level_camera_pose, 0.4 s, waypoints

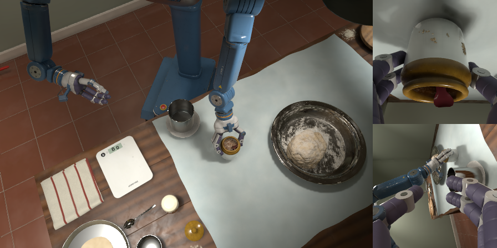R -329 740 487, 91 25 -33, -26 97 3, 28, tips 0 -23 145, 12 22 146, -12 22 146. L 122 942 360, 17 86 -48, 94 0 33, 69, tips 0 45 145, 12 -41 147, -12 -40 146. Camera 997, -5 90 44, 100 5 0
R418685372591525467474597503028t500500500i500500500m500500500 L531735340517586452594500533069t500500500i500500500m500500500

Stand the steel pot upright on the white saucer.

R418685372591525467475597503028i500501500m500501500 L531736340517586452594500533054t500478497i500518498m500518497
